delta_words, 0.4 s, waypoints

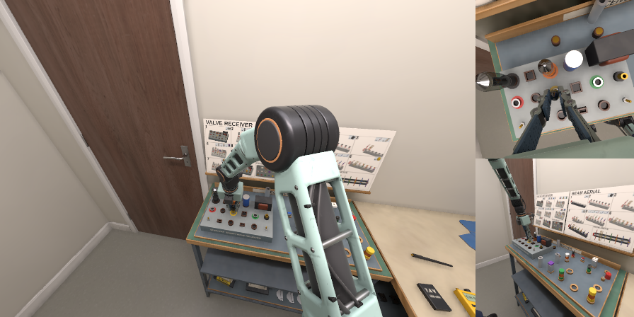R -22 615 513, 4 97 24, 98 0 -18, 19. Base. Camera 714, 0 55 84, 100 0 0

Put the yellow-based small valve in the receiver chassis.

R down 14 tipaway 0 close 6 B500500500
